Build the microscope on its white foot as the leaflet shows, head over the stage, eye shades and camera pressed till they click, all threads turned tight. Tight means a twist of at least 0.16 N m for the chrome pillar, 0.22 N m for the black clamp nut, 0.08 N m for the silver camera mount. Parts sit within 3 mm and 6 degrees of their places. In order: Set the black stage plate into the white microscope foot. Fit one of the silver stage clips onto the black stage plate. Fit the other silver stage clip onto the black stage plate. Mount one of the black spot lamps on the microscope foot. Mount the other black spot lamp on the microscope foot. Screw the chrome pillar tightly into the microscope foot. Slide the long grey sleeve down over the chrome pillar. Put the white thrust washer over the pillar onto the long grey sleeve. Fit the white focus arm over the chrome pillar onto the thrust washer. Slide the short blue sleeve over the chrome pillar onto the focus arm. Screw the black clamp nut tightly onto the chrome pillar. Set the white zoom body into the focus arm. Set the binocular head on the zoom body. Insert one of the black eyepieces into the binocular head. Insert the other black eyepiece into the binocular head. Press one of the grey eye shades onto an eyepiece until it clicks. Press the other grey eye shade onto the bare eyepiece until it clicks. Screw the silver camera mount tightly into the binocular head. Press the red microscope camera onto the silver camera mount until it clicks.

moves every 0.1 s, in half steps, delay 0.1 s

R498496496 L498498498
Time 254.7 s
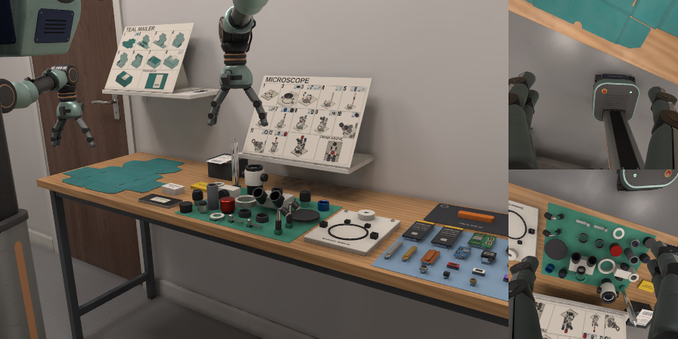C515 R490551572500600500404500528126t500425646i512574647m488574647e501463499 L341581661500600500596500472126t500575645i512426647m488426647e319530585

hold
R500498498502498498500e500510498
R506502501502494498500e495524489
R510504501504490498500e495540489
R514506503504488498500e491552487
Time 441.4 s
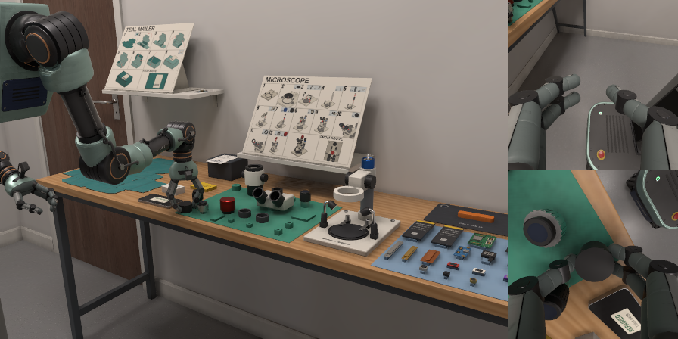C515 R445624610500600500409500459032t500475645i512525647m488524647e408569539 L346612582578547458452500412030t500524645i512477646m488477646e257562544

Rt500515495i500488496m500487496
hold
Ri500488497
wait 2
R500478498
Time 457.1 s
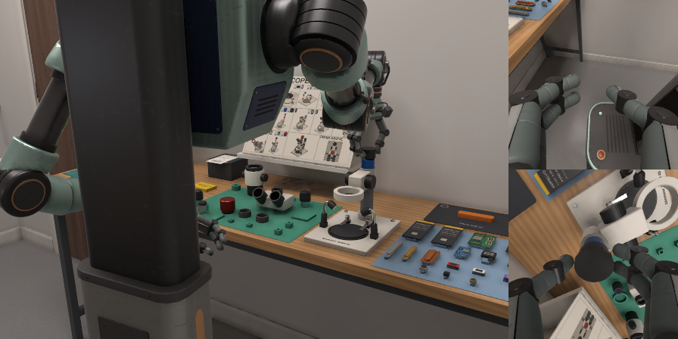C515 R580575575500600500412500452045t500468645i512530646m488530646e551534503 L476612507578547458452500412030t500524645i512477646m488477646e388561469

R498498498500508502500i500496500m500495500
R500496498502512500500t500504500
R500498498502522500500t500504500i500496500m500495500
R500498496500556500500t500499500i500496500m500496500
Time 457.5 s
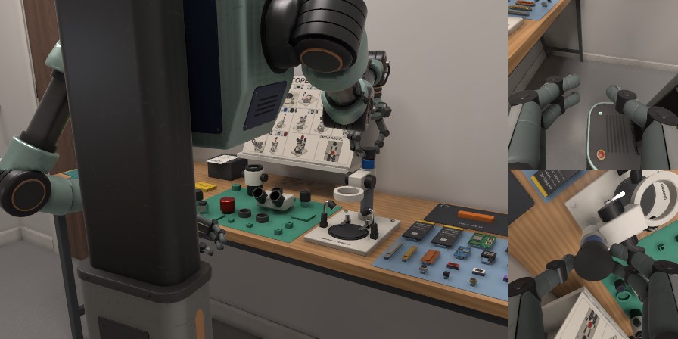C515 R580575575500600500409500459038t500472645i512527646m488526646e552534503 L476613507578547458452500412030t500524645i512477646m488477646e388561469

R500498496500590500500t500499500m500496500
R500498496500608500500i500496500m500501500
R500498498500612500500t500503499i500499500m500498499
R500498498500610502500t500509498i500495499m500494498
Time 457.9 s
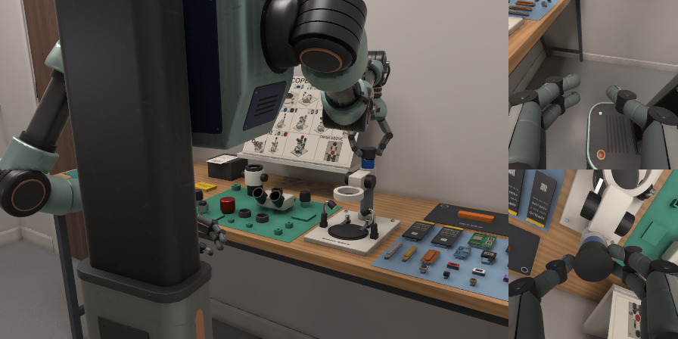C515 R580575575500600500402500521036t500471645i512523646m488524647e552534503 L476612507578547458452500412030t500524645i512477646m488477646e388561469

R500498498500612500500t500515496i500492497m500489497
R498498496500612500500t500515496i500490497m500489497
R498496496500612500500t500514496i500489497m500488497
R498496496500614500500t500514496m500488497
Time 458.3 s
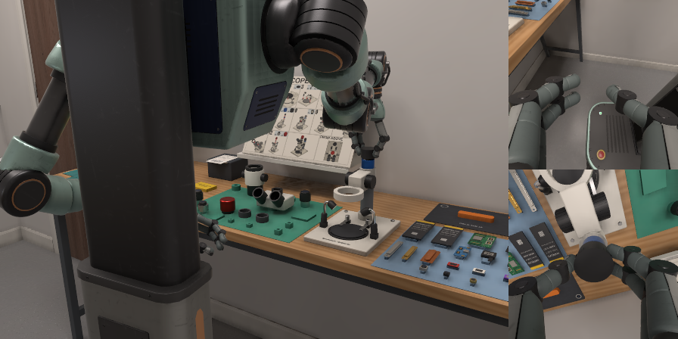C515 R580575575500600500448500585031t500475645i512522646m488523646e552534503 L476613507578547458452500412030t500524645i512477646m488477646e388561469

R498496498500612500500
R498496498500612500500
R498496498500612500500
R498496498500614500500
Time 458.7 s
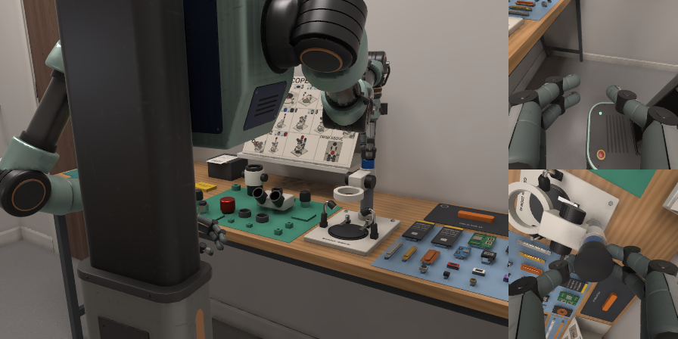C515 R580575575500600500526500597031t500475645i512522646m488523646e551534503 L476612507578547458452500412030t500524645i512477646m488477646e388561469

R498496498500612500500
R498496498500610500500
R498496498500610500500
R498496498500612502500
